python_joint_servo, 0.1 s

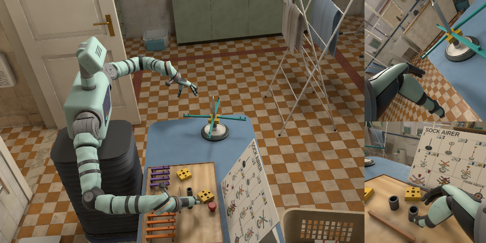R joints 10 61 10 82 117 -75 16, 481 -463 69, 0 56 -83, 100 0 0, 38, tips 12 14 104, 20 65 105, 5 65 105. L joints 50 65 -33 122 80 -101 88, 505 241 150, 0 0 -100, -100 0 0, 81, tips 13 10 103, 18 -89 104, 3 -90 105. Torso joints 223. Base. Camera 556 -1429 1256, -5 79 -61, 99 -2 -10
right.servo_j([0.180, 1.060, 0.179, 1.431, 2.043, -1.302, 0.281])
right.gripper.move(0.038)
right.move_thumb(0.012, 0.014, 0.104)
right.move_index(0.020, 0.065, 0.105)
right.move_middle(0.005, 0.065, 0.105)
left.servo_j([0.865, 1.142, -0.579, 2.125, 1.401, -1.759, 1.536])
left.gripper.move(0.081)
left.move_thumb(0.013, 0.010, 0.103)
left.move_index(0.018, -0.089, 0.104)
left.move_middle(0.003, -0.090, 0.105)
torso.move(0.223)
base.move(0.000, 0.000, 0.000)

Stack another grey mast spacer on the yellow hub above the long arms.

right.servo_j([0.178, 1.046, 0.172, 1.435, 2.027, -1.289, 0.275])
right.move_index(0.020, 0.064, 0.105)
